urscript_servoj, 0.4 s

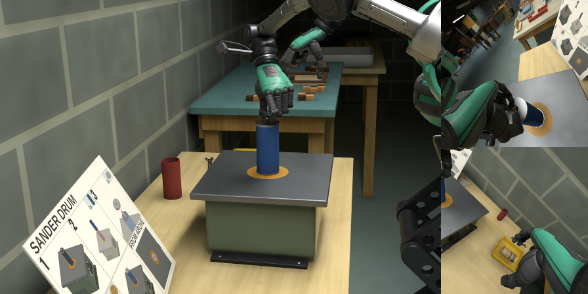R joints -24 77 48 131 79 -77 22, 406 -337 339, 0 -1 -100, 98 18 -1, 76, tips 15 1 125, 24 92 126, 6 92 125, -10 40 66, -22 39 59. L joints 127 -10 -132 68 137 -103 173, 451 6 287, 0 1 -100, 47 -88 -1, 11, tips 17 -28 106, 18 -66 107, 6 -43 74, -10 -40 66, -21 -39 59. Torso joints 264. Base. Camera 237 1272 633, 24 -92 -30, -97 -24 -4
servoj([-0.4113, 1.3510, 0.8389, 2.2826, 1.3786, -1.3426, 0.3856]) # right
rq_move(54) # right
set_thumb([0.015, 0.001, 0.125]) # right
set_index([0.024, 0.092, 0.126]) # right
set_middle([0.006, 0.092, 0.125]) # right
set_ring([-0.010, 0.040, 0.066]) # right
set_little([-0.022, 0.039, 0.059]) # right
servoj([2.2158, -0.1828, -2.3095, 1.1819, 2.3833, -1.8027, 3.0148]) # left
rq_move(225) # left
set_thumb([0.017, -0.028, 0.106]) # left
set_index([0.018, -0.066, 0.107]) # left
set_middle([0.006, -0.043, 0.074]) # left
set_ring([-0.010, -0.040, 0.066]) # left
set_little([-0.021, -0.039, 0.059]) # left
set_torso([0.264])
set_base([0.000, 0.000, 0.0000])

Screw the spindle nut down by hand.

servoj([-0.4105, 1.3478, 0.8409, 2.2831, 1.3793, -1.3442, 0.3837]) # right
set_middle([0.006, 0.093, 0.125]) # right
set_ring([-0.010, 0.041, 0.065]) # right
set_little([-0.021, 0.039, 0.058]) # right
servoj([2.2136, -0.1813, -2.3057, 1.1797, 2.3816, -1.8055, 3.0122]) # left
rq_move(236) # left
set_thumb([0.017, -0.033, 0.106]) # left
set_index([0.018, -0.061, 0.107]) # left
set_ring([-0.010, -0.040, 0.065]) # left
set_little([-0.021, -0.039, 0.060]) # left
set_base([0.000, 0.000, 0.0001])
